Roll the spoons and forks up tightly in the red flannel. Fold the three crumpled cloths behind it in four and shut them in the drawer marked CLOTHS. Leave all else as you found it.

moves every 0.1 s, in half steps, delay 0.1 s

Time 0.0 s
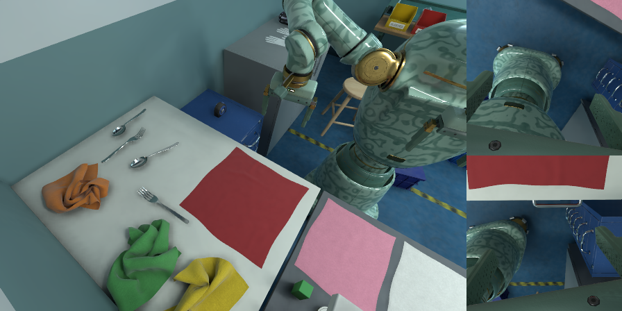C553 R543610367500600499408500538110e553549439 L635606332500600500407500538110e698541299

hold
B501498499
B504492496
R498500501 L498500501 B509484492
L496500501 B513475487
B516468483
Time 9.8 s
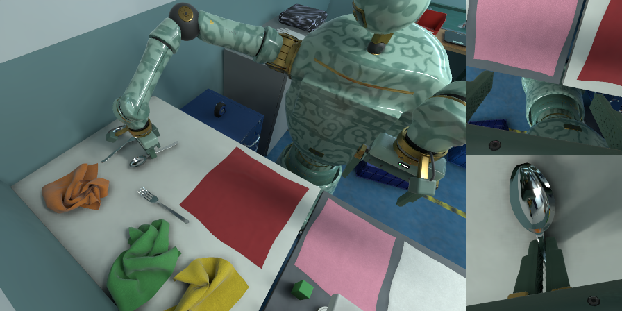C553 R434654364500600500434500576006e469564417 L583605307500600500419500558110e650551281

R501478502
hold
hold
hold
R503474500
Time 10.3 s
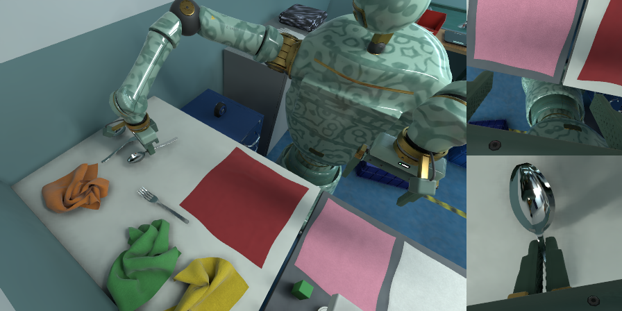C553 R434650364500600500434500575006e470562418 L583605307500600500419500558110e650551281

R507446502500498500500
R515420506500492500500
R522406508500486500500
R535402513500480500500
R548410516502474499500
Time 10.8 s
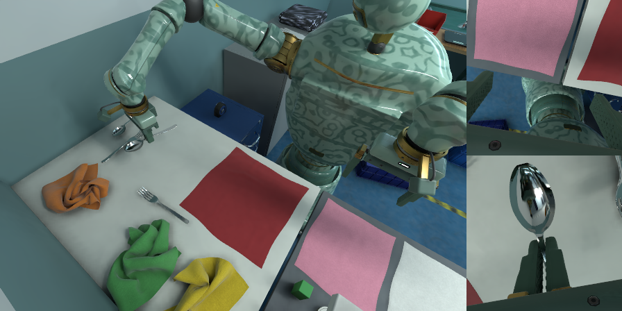C553 R438632365500600499429500570006e472555424 L583605307500600500419500558110e650551281

R548432516502472499500
R542452515502472499500
R534470511502478499500
R525480509502484499500
R514490505
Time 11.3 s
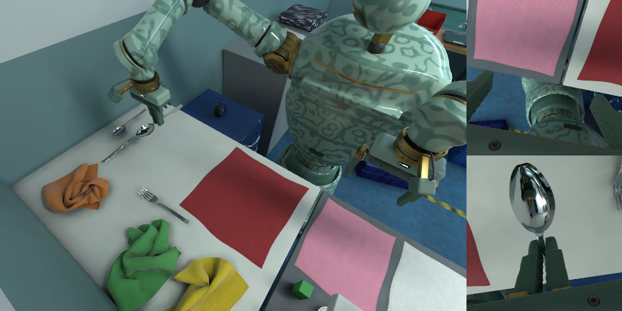C553 R448618369499600500415500553006e477548434 L583605307500600500419500558110e650551281

hold
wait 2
R501498502
R500498503
R499496508
R495494516500504500500
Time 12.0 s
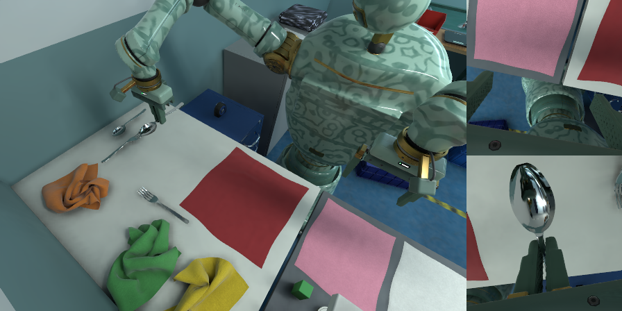C553 R449617370500600500414500551006e477548435 L583605307500600500419500558110e650551281

R493490523500506500500
R489488529500508500500
R488490537500510500500
R488490543500512500500
R488492547500514500500
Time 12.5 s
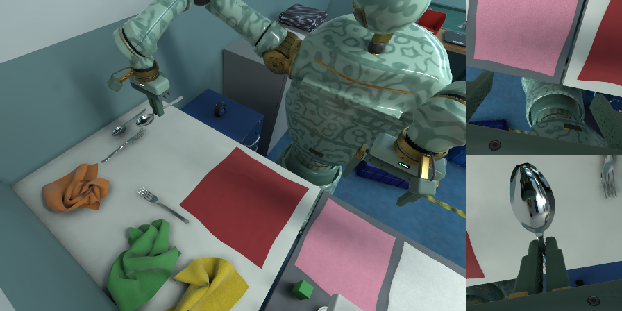C553 R446615377500600500418500557006e478549440 L583605307500600500419500558110e650551281

R492494552500514500500e512504539
R495500555500514500500
R497506555503514500500
R505516552503512500500e507534545
R512524541502508499500e498564550
